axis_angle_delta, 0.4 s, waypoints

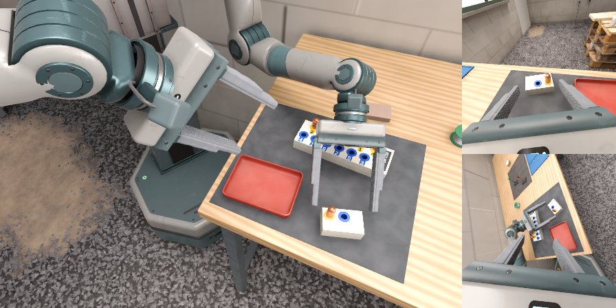R 566 -10 1113, 5 66 -75, 2 -75 -66, 77. L 669 149 866, 63 -52 -57, -64 -77 0, 106. Camera 826 -166 1451, -54 25 -80, 51 86 -7

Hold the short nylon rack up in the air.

right position: 0.0 0.0 0.0
left position: 1.4 -1.2 -2.1; rotation: 0.37 0.47 0.81 0.2
